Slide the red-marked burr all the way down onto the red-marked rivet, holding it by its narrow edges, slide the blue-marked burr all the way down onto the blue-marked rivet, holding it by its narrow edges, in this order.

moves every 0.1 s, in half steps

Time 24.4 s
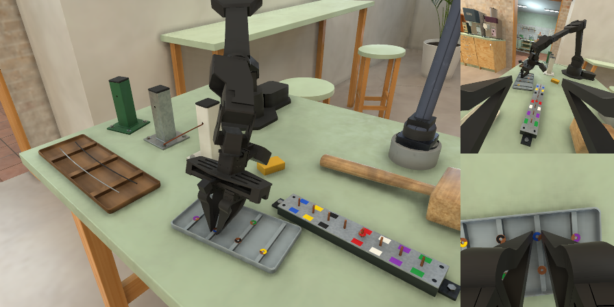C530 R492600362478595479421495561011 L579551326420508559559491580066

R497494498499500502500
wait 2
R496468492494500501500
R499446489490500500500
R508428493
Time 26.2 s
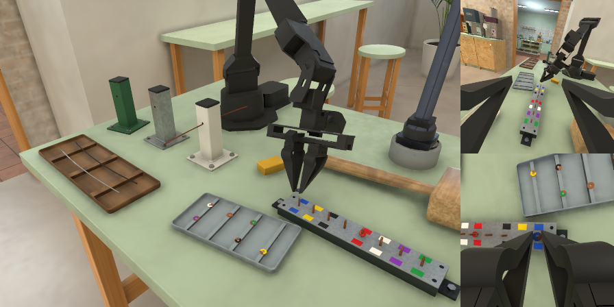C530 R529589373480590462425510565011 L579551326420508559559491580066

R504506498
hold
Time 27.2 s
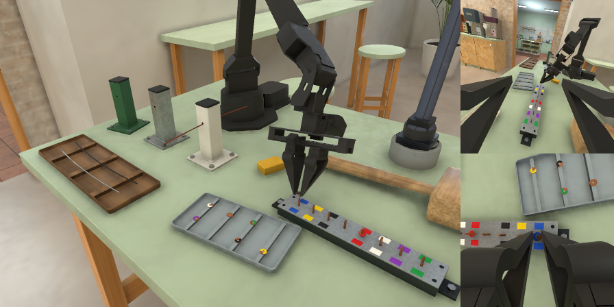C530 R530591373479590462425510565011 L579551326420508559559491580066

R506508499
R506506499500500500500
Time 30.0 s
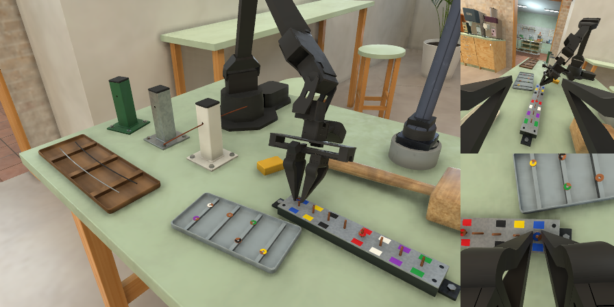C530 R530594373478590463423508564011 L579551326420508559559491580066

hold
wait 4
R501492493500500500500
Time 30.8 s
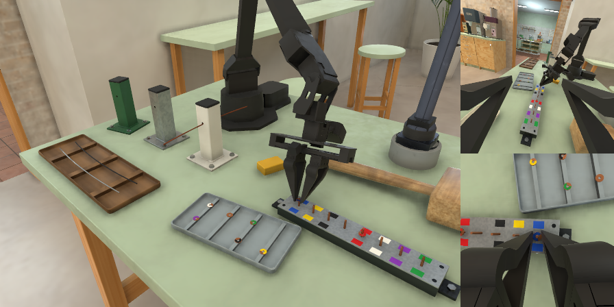C530 R530595373478591465423506564011 L579551326420508559559491580066

R501492493516502502500
R501492493516502500500
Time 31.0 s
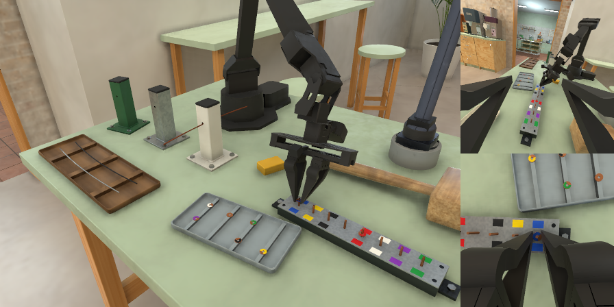C530 R530595373477592469423503564011 L579551326420508559559491580066

R501492493514502501500
R501494493513502500500
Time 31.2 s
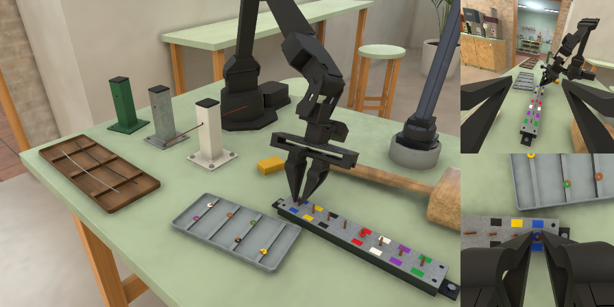C530 R530595373476594475423498564011 L579551326420508559559491580066

R501496493
R499502494506500499500
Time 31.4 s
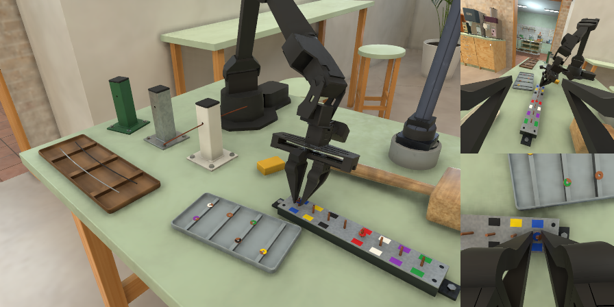C530 R530596373476594477423496564011 L579551326420508559559491580066

R500508497
R500508497
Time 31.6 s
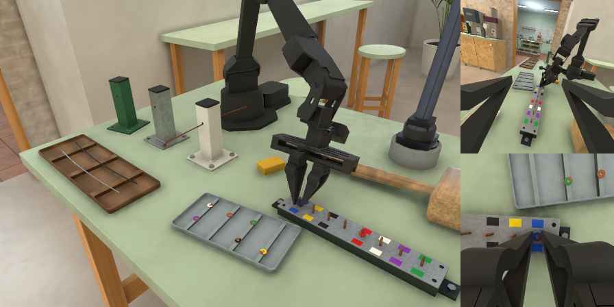C530 R530596373476595478423495564011 L579551326420508559559491580066

R500508497
hold
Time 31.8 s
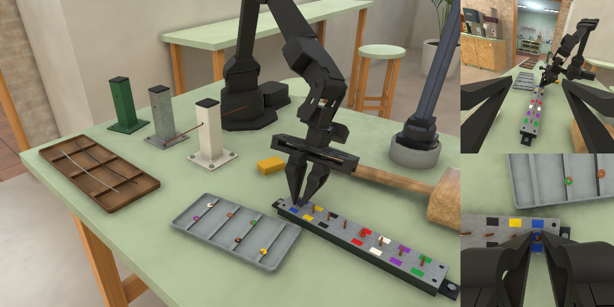C530 R530596373476595478423496564011 L579551326420508559559491580066

R500508497
hold
hold
R500508497
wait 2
R502492494496500499500
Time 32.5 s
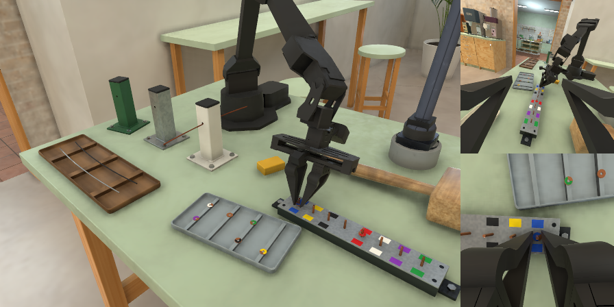C530 R530596373476595478423496564011 L579551326420508559559491580066

R502480491496500499512
R502478491
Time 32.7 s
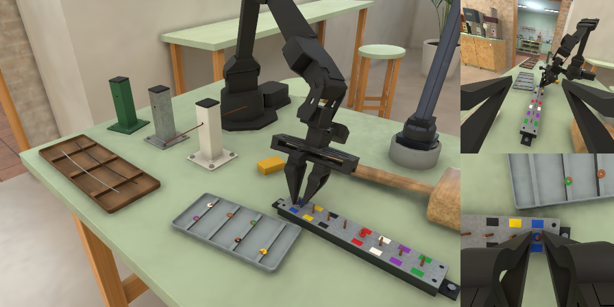C530 R529596373476595478423495564017 L579551326420508559559491580066

hold
R506478489
R507476488
R508464486491500498500
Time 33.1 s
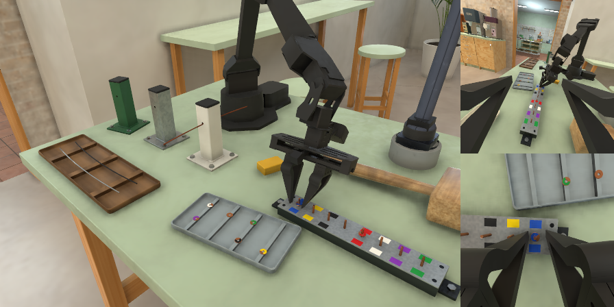C530 R529596373476595479424495564023 L579551326420508559559491580066

R507448485490500497500
R507428488
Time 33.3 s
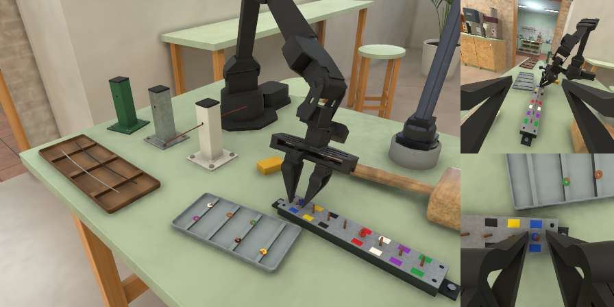C530 R529596373476595479424495564023 L579551326420508559559491580066

R506406492
R501384511
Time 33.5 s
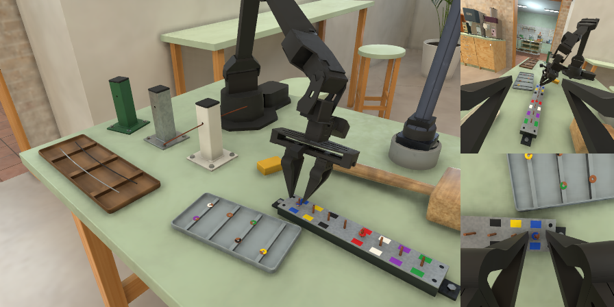C530 R529592373476595479424495564023 L579551326420508559559491580066

R498372534492498497500
R494368559
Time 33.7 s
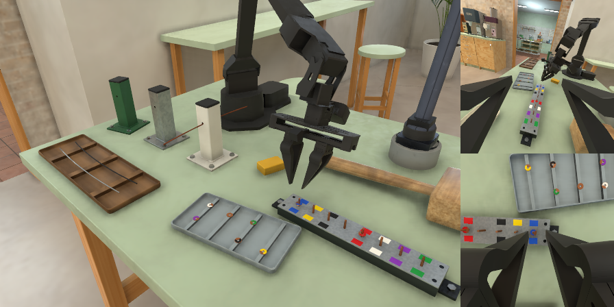C530 R529584375476594478424496564023 L579551326420508559559491580066

R490380581
R487404587496500499500
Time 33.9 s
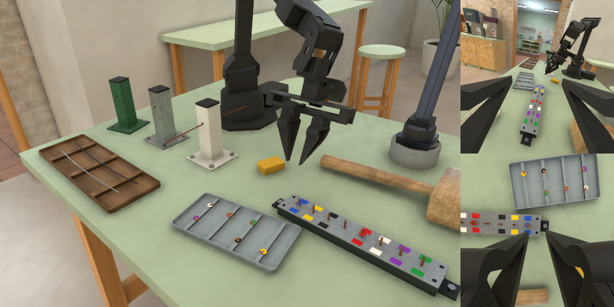C530 R528575381476594477423496564023 L579551326420508559559491580066

R488426580
R490450561
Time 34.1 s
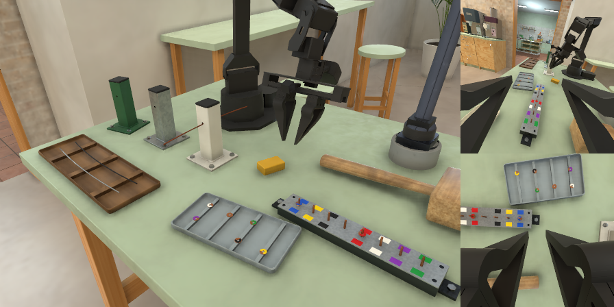C530 R527570388476594477423496564023 L579551326420508559559491580066

R492464542
R496474525
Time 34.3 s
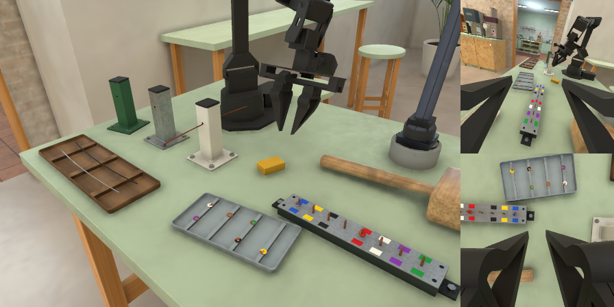C530 R526568392476594478423496564023 L579551326420508559559491580066

hold
hold
